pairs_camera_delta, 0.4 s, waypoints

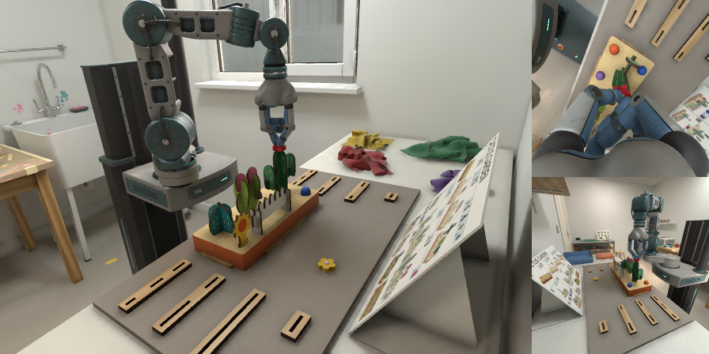R 33 -100 887, 6 92 39, 64 26 -72, 0, tips 0 -8 156, -23 0 96, 0 8 156, 17 0 125. Base. Camera 477, -6 -92 -39

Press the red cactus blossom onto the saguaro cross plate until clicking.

position x=+1 y=+1 z=-1 rotation rx=+0.0 ry=-0.1 rz=+0.2 grip=+1 thumb thumb_x=+0 thumb_y=+3 thumb_z=+0 index index_x=-1 index_y=+0 index_z=+3 middle middle_x=+0 middle_y=-8 middle_z=-4 ring ring_x=+3 ring_y=+0 ring_z=-4 | base forward=+0 left=+0 turn_left=+0.0
